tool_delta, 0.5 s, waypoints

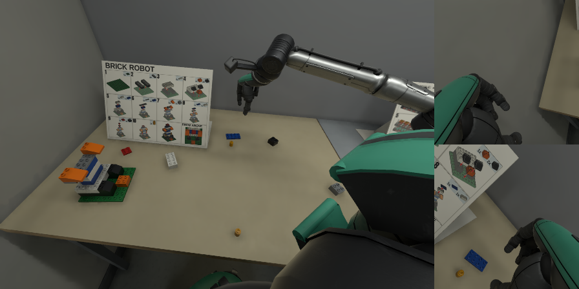R 103 298 502, 0 100 1, -22 -1 98, 28, tips 15 17 124, 15 77 126, 7 43 74, -10 41 66, -21 39 59. L -478 192 70, 1 100 0, 63 -1 -78, 21, tips 15 -21 124, 15 -72 125, 7 -43 74, -10 -40 66, -22 -39 60. Base. Head -34 40. Camera 489, 3 69 72, 100 -5 0

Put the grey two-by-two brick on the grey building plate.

R339393520501500491501t500500501i500500500m500500500r500500500l500500499 L500500500500500500501t500500500i500500500m500500500r500500500l500500500 B500500500 E501500
